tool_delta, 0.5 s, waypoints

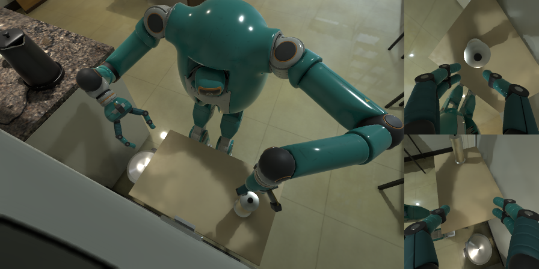R -225 625 336, 56 69 -46, -64 1 -76, 79, tips 0 -49 145, 12 47 147, -12 47 146. L 152 642 145, 1 100 0, -96 1 -27, 39, tips 0 29 145, 12 -27 146, -12 -28 147. Base. Camera 835, -1 88 47, 100 2 0

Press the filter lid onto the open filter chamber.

R500500500500500500501t500500500i500500500m500501500 L423448493500500500501t500500500i500500500m500500500
